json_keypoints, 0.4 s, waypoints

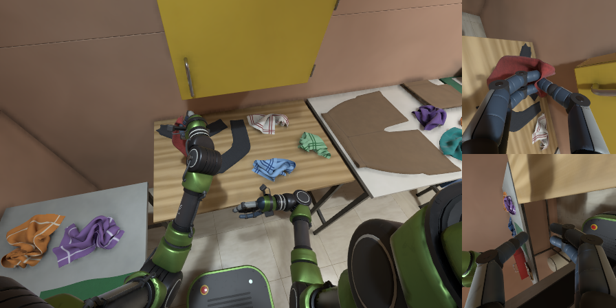R 368 -87 843, 5 88 -47, -2 -47 -88, 34, tips 0 -26 145, 12 25 147, -12 25 146. L 623 76 1101, 76 36 -55, 65 -29 71, 0, tips 0 6 141, 12 -7 144, -12 -6 144. Base. Head -9 54. Camera 104 -12 1622, 57 -9 -81, -15 -99 0
{"right": {"points": [362.1, -192.5, 899.4, 368.1, -74.0, 867.0, 366.9, -99.3, 819.3], "thumb": [0.0, -26.0, 145.4], "index": [11.5, 25.1, 146.7], "middle": [-11.5, 25.2, 146.4]}, "left": {"points": [532.4, 32.6, 1167.0, 629.6, 73.0, 1108.4, 616.6, 78.7, 1094.3], "thumb": [0.0, 5.6, 141.4], "index": [11.5, -6.9, 144.3], "middle": [-11.5, -6.3, 143.9]}, "base": [0.0, 0.0, 0.000], "head": [-0.152, 0.951]}

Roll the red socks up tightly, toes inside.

{"right": {"points": [362.2, -192.3, 899.4, 368.3, -73.8, 867.0, 367.1, -99.2, 819.2], "thumb": [0.0, -26.0, 145.3], "index": [11.5, 25.0, 146.7], "middle": [-11.5, 25.5, 146.3]}, "left": {"points": [532.5, 32.5, 1166.9, 629.7, 72.9, 1108.5, 616.7, 78.7, 1094.3], "thumb": [0.0, -17.4, 126.1], "index": [11.5, 13.1, 133.5], "middle": [-11.5, 12.7, 134.0]}, "head": [-0.152, 0.949]}
